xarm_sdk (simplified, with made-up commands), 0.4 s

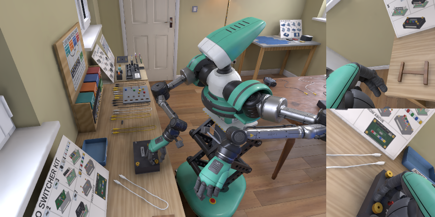R 486 128 67, 0 1 -100, 98 -20 -1, 23, tips 15 28 125, 24 66 125, 6 65 125, -10 41 64, -22 39 58. L 420 431 201, 1 0 -100, -92 -39 -1, 25, tips 15 -27 124, 24 -67 125, 6 -67 125, -10 -40 66, -22 -39 59. Base. Camera 713 768 805, -31 -78 -54, -93 37 1
right.set_servo_cartesian([486.0, 127.9, 67.0, -179.6, -0.6, 78.6])
right.set_gripper_position(201)
right.move_thumb(15.4, 27.8, 124.9)
right.move_index(23.7, 65.7, 125.4)
right.move_middle(6.2, 65.3, 124.9)
right.move_ring(-9.8, 40.6, 64.2)
right.move_little(-21.6, 39.2, 57.8)
left.set_servo_cartesian([420.1, 431.1, 201.2, -179.4, 0.0, -67.1])
left.set_gripper_position(217)
left.move_thumb(14.7, -27.3, 124.3)
left.move_index(23.9, -66.9, 125.2)
left.move_middle(6.4, -66.7, 125.2)
left.move_ring(-10.3, -40.3, 65.6)
left.move_little(-21.6, -38.9, 59.2)
base.move(0.0, 0.0, 0.0)

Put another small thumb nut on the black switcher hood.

right.set_servo_cartesian([487.9, 103.8, 95.3, -179.6, -0.6, 78.6])
right.set_gripper_position(197)
right.move_thumb(15.6, 27.6, 124.9)
right.move_index(23.3, 64.6, 125.0)
right.move_middle(6.1, 65.3, 124.9)
right.move_ring(-9.8, 40.8, 65.3)
right.move_little(-21.6, 39.5, 59.1)
left.set_servo_cartesian([420.1, 430.9, 201.3, -179.4, 0.0, -67.1])
left.set_gripper_position(225)
left.move_thumb(14.7, -26.3, 124.7)
left.move_index(23.8, -66.9, 125.2)
left.move_middle(6.4, -66.9, 125.2)
left.move_ring(-10.4, -40.2, 65.6)
left.move_little(-21.2, -39.0, 59.2)
base.move(0.1, 0.1, 0.0)
